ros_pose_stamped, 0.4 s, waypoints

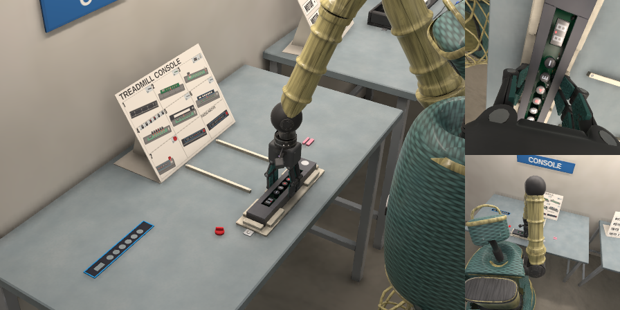R 508 -117 46, -1 0 -100, 98 -22 -1, 58. Base. Camera 136 1309 1171, 29 -77 -57, -94 -35 0
pose: {position: {x: 0.5077, y: -0.1166, z: 0.0464}, orientation: {x: -0.780, y: -0.626, z: 0.002, w: 0.003}}
gripper: {position: 0.0585}
base: {forward: 0.0000, left: 0.0000, turn_left: 0.000}

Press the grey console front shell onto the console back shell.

pose: {position: {x: 0.5079, y: -0.1168, z: 0.0461}, orientation: {x: -0.780, y: -0.626, z: 0.002, w: 0.002}}
gripper: {position: 0.0696}
